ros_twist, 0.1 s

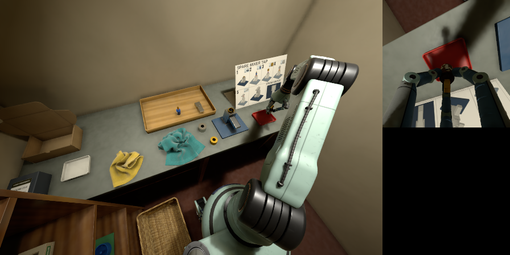R 415 -481 920, 0 0 -100, 78 63 0, 24, tips 0 -19 146, 18 11 146, -17 10 146. Base. Head -18 56. Camera 38 188 1544, 53 -17 -83, -31 -95 0

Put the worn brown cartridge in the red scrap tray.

twist: {linear: {x: 0.001, y: 0.001, z: -0.120}, angular: {x: 0.00, y: 0.00, z: 0.00}}
gripper: {position: 0.009}
thumb: {thumb_x: 0.000, thumb_y: 0.000, thumb_z: 0.000}
index: {index_x: 0.000, index_y: 0.000, index_z: 0.000}
middle: {middle_x: 0.000, middle_y: 0.000, middle_z: 0.000}
cmd_vel: {linear: {x: 0.000, y: 0.000}, angular: {z: 0.00}}
head: {pan: 0.00, tilt: 0.00}
